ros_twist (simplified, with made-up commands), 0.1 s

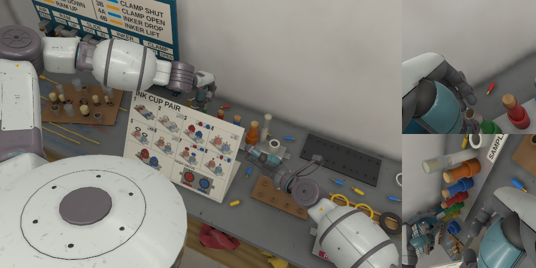R 631 4 190, -2 97 26, 45 24 -86, 11, tips 24 36 133, 26 80 136, 9 55 93. L 765 244 145, 5 -1 -100, -99 -13 -5, 24, tips 21 -36 153, 33 -80 154, 9 -80 154. Base. Camera 40 -209 1059, 51 33 -80, 55 -84 1

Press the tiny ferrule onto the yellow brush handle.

right_twist: {linear: {x: 0.000, y: 0.000, z: 0.000}, angular: {x: 0.00, y: 0.00, z: 0.00}}
right_gripper: {position: 0.011}
right_thumb: {thumb_x: 0.000, thumb_y: 0.000, thumb_z: 0.000}
right_index: {index_x: 0.000, index_y: 0.000, index_z: 0.000}
right_middle: {middle_x: 0.000, middle_y: 0.000, middle_z: 0.000}
left_twist: {linear: {x: -0.006, y: 0.007, z: 0.154}, angular: {x: 0.00, y: 0.00, z: 0.00}}
left_gripper: {position: 0.024}
left_thumb: {thumb_x: 0.000, thumb_y: 0.000, thumb_z: 0.000}
left_index: {index_x: 0.000, index_y: 0.000, index_z: 0.000}
left_middle: {middle_x: 0.000, middle_y: 0.000, middle_z: 0.000}
cmd_vel: {linear: {x: 0.000, y: 0.000}, angular: {z: 0.00}}
